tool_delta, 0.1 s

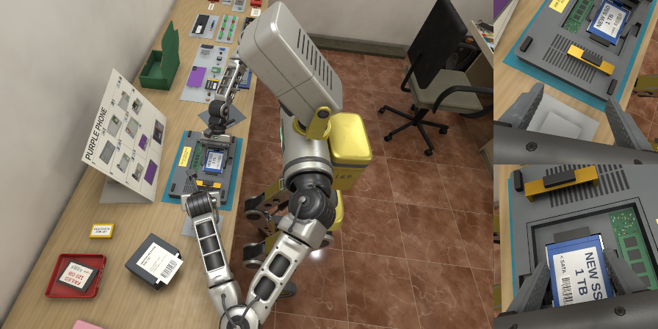R -72 923 655, -7 81 -59, -99 -1 11, 69. L -95 837 454, -8 82 57, 99 0 14, 79. Base. Camera 951, 5 82 58, 100 -6 0

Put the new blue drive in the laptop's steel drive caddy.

R501500501500500500515 L500500500 B500500500
